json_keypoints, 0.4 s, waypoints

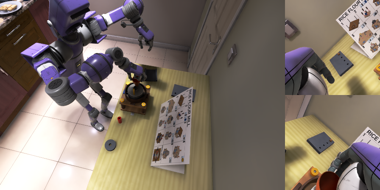R 499 41 1076, 1 0 -100, 89 46 0, 46, tips 15 15 124, 24 76 125, 6 76 125, -10 43 56. L 458 215 1164, -2 1 -100, -100 -5 1, 21, tips 15 -22 124, 15 -71 125, 6 -44 74, -10 -40 66. Base. Camera 816 -452 1786, -27 48 -83, 86 50 1
{"right": {"points": [498.1, 41.5, 1195.8, 469.8, 25.6, 1075.7, 528.3, 56.2, 1076.0], "thumb": [15.3, 15.4, 124.1], "index": [23.7, 76.4, 125.1], "middle": [6.1, 76.4, 125.2], "ring": [-10.2, 42.6, 56.2]}, "left": {"points": [460.2, 214.7, 1283.7, 438.1, 214.3, 1164.0, 478.7, 216.4, 1163.4], "thumb": [14.9, -21.9, 124.4], "index": [14.8, -71.2, 125.1], "middle": [6.5, -43.9, 73.7], "ring": [-9.9, -40.4, 65.9]}, "base": [0.0, 0.0, 0.000]}

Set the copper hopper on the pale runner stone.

{"right": {"points": [498.2, 41.1, 1189.7, 476.3, 28.9, 1069.5, 521.9, 52.7, 1069.8], "thumb": [16.3, 26.5, 123.1], "index": [22.7, 70.5, 125.1], "middle": [6.1, 70.1, 123.5], "ring": [-10.1, 41.7, 56.7]}, "left": {"points": [460.2, 214.5, 1283.8, 438.1, 214.1, 1164.1, 478.6, 216.2, 1163.5], "thumb": [14.8, -22.0, 124.4], "index": [14.5, -71.3, 125.0], "middle": [6.4, -43.8, 73.2], "ring": [-9.9, -40.4, 65.6]}, "base": [0.1, 0.0, 0.000]}
